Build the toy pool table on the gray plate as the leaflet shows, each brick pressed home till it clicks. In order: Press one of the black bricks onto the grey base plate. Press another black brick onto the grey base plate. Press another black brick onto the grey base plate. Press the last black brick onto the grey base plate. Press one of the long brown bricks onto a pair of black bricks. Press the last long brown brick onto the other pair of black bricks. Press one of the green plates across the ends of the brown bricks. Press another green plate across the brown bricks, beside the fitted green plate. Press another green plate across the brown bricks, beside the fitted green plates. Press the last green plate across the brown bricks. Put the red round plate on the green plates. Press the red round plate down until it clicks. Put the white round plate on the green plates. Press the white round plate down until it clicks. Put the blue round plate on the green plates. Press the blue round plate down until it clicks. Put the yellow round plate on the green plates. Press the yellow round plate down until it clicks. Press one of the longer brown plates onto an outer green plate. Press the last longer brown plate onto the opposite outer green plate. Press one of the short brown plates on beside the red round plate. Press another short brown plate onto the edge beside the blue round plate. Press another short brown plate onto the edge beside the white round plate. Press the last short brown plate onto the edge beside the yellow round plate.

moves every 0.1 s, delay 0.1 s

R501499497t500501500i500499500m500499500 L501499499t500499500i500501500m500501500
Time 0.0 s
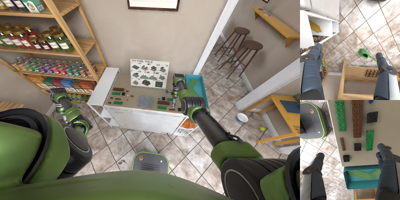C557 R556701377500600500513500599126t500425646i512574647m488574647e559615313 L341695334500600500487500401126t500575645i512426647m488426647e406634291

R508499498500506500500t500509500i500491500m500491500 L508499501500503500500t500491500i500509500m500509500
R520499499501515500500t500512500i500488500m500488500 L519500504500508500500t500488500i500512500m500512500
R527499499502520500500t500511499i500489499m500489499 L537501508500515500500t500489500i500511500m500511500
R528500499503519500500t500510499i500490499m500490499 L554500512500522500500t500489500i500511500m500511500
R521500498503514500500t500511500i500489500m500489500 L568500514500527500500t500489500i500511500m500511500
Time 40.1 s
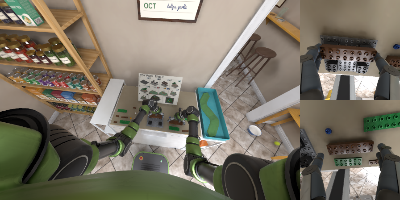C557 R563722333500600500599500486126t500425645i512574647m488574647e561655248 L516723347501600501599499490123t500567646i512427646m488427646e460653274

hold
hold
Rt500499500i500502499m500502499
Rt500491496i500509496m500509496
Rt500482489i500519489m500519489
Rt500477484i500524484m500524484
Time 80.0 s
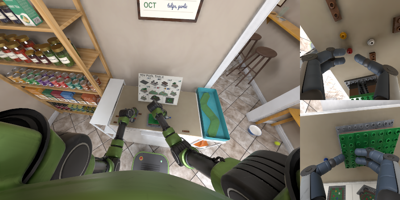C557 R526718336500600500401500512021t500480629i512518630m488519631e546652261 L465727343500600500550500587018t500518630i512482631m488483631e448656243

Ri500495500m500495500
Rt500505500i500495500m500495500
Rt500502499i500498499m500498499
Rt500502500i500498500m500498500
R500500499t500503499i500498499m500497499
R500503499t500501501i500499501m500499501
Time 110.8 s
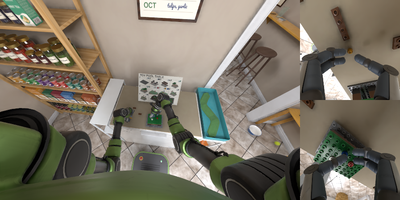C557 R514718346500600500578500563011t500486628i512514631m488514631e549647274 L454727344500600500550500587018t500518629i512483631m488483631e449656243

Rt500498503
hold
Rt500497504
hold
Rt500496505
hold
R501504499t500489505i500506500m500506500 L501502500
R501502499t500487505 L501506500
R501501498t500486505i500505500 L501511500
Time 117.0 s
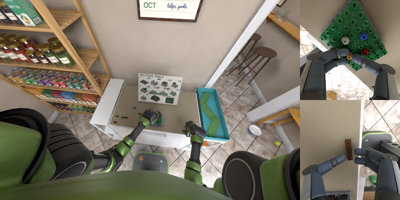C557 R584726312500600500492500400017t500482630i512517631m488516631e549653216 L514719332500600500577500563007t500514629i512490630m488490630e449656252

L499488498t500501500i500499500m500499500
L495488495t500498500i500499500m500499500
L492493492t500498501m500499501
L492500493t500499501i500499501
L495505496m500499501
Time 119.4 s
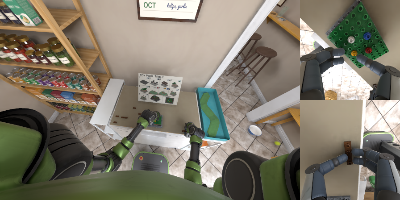C557 R583731311500600500492500400008t500487630i512512631m488512631e549653216 L511716330500600500577500563025t500523630i512480631m488480631e447656249

Rt500505500i500494500m500495500 L499475500
Rt500501499i500499499m500499499 L499479499
Rt500504497i500497497m500497498 L500487499
Rt500507494i500494495m500495496
Rt500509494i500493496m500493496 L500498499
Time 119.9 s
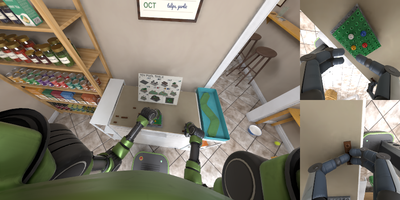C557 R583731312500600500492500400000t500491630i512507631m488508631e550654217 L511707330500600500577500563024t500522630i512480631m488480631e447656249

Rt500507495i500494497m500495497
hold
R499498499 L498499499t500496500i500503500m500503500
R498489500500498500500 L488497501500497500500t500497498i500502499m500502499
R495480501500496500500 L474495504500492500500t500497500i500503500m500503500
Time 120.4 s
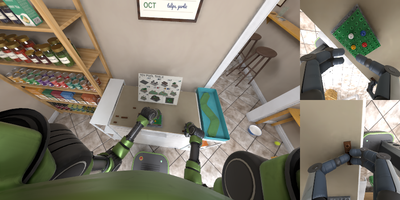C557 R583731312500600500492500400000t500491629i512507631m488508631e550654217 L511707330500600500577500563023t500521630i512481631m488481631e447656249

R484471506500488501500 L456496508500486500500t500497498i500502499m500502499
R471467511500478501500 L440498512500481500500t500499500i500501500m500501500
R456469518500466501500 L428500514500478500500
R445473524501458501500t500508495m500494497 L422503515500476500500
R439480527501453502500t500509494i500493496 L419506516500474500500t500500501
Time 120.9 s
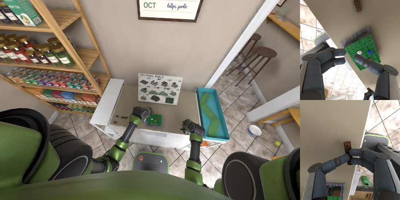C557 R575720315500600500514500401000t500491629i512507631m488508631e551654216 L493706334500600500563500577017t500517629i512483630m488483630e445656243

R436485528501451502500t500510494i500492496m500493496 L419509517500474501500
R434489529501449503500t500510493 L419513516500474501500
R434493528501449503500 L420517515500475501500
R437496527502452503500 L425523514500476501500
R443499524502456502500 L433528513501479501500
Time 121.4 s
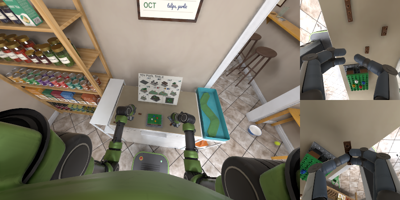C557 R549714327498600500575502434000t500491629i512507631m488508631e557656229 L460710341501600499531500595017t500518630i512483630m488483630e447655239

R451501520502462502500 L448532510501483502500
R460503516501469502500 L463533506501488502500
R471505511501478502500 L479528503
R481507507501486502500t500509494i500493496 L490522500500497501500
R490507503500492501500t500507495i500494497m500495497 L497513500
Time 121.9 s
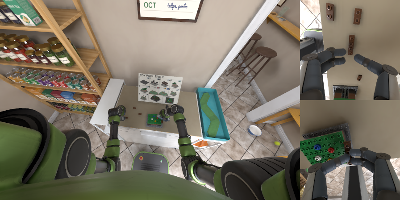C557 R530715335496600501598504481000t500491629i512507631m488508631e557655245 L439723345500600500508500600017t500517630i512483630m488483630e450656242

R497507501
R500504500500499500500
hold
hold
R500500499
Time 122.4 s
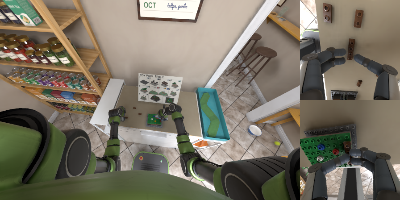C557 R527717336495600501599505488000t500491629i512507631m488508631e557655248 L438726345500600500508500600017t500517630i512483630m488483630e449656243

hold
hold
R500504499
R500508499
R500512499t500508495m500494497
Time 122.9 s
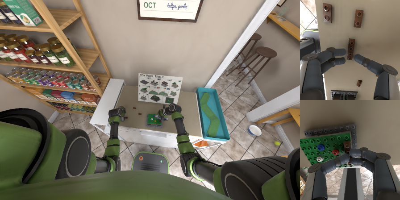C557 R527718336495600501599505488000t500491629i512507631m488508630e557655248 L438726345500600500508500600017t500517630i512483630m488483630e449656244

R501514499t500509495m500494497
R501512499i500492496m500492496
Rt500510495 L500500500
Ri500491496
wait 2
R501505498t500505497i500495498m500496498 L500504501
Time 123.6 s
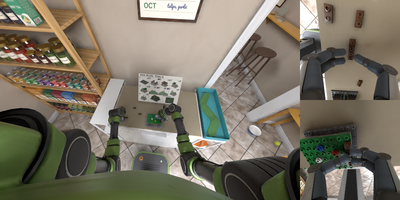C557 R527719338495600501599506488000t500491628i512508630m488509630e557655250 L438726346500600500508500600017t500517630i512483630m488483630e450656245

R501501498t500501500i500499500m500499500 L500508501
R501499499t500499500i500502500m500502500 L500511501
R501498499t500497500i500503500m500503500 L500512500t500496500i500504501m500504501
R500494499t500495500i500505500m500505500 L500509499t500495500
R500488498t500493500i500507500m500506500 L500506498t500495500i500505500m500505500
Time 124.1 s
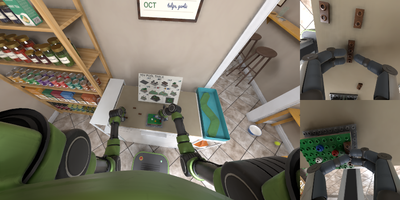C557 R527719336495600501599505488002t500490628i512509630m488510630e557655248 L438729345500600500508500600015t500517630i512484631m488484630e449656244

R500482498t500495501 Lt500495500i500506500m500506500
R500478498m500503501 Lt500495500i500506500m500505500
R500476499i500501501 Lt500495500i500505500m500505500
R500476499t500499501 Lt500495500i500505500m500506500
R500483499 Lt500498499i500502499m500502499
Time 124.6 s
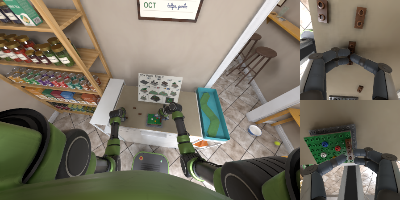C557 R527712336495600501599505487015t500484629i512516630m488515630e557655248 L438731345500600500508500600000t500509630i512492631m488492631e449656245

Lt500495496i500505497m500504497
Lt500491492i500508494m500507494
Lt500490492
Lt500491494i500507496m500506496
R501499499 Lt500493495i500506497m500505497
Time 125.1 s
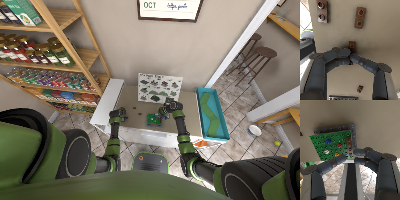C557 R527708336495600501599505488016t500483629i512516631m488516631e557655248 L438731345500600500508500600000t500509630i512492631m488492631e449656245

R504497495 L501494499500501500500
R511494489500500499500 L504483499500503500500
R520493480 L514472498500511499500
R530494470500500498500 L531464495500523499500
R535498464500500497500 L549464493500537498500
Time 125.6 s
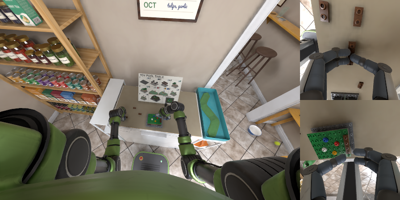C557 R530706333496600501599504487016t500483629i512516631m488516631e557655245 L439727345500600500512500599000t500509630i512492631m488492631e450656243

R536502464500500497500 L563469492501548498500t500492495
R530505469499500497500 L572477492501555498500t500491494i500507496m500506497
R523509477 L577484492501559497500t500490493m500506496
R514509485 L578489492501560497500i500508495m500507496
L576494492501559497500
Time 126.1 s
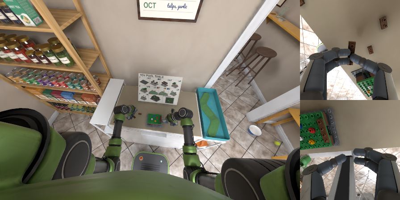C557 R543707321499600500599501487016t500483629i512516631m488516631e558656233 L464715343501600500570499571000t500509630i512492631m488492631e448656244

R503502496500500499500 L570497492501554497500
R501500498 L561500492501547497500
L548503493501537497500
L535506494501526497500
L522508496500516498500
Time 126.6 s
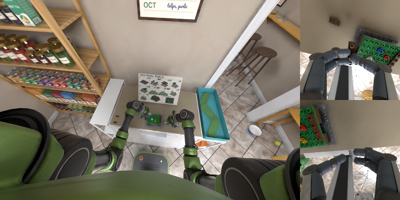C557 R545709319500600500599500487016t500483629i512516631m488516631e557656230 L492714340503600500600497505000t500509630i512492631m488492631e450656255

L511509498500508499500t500491494i500507496m500505497
L504507499t500492495i500505497
hold
hold
hold
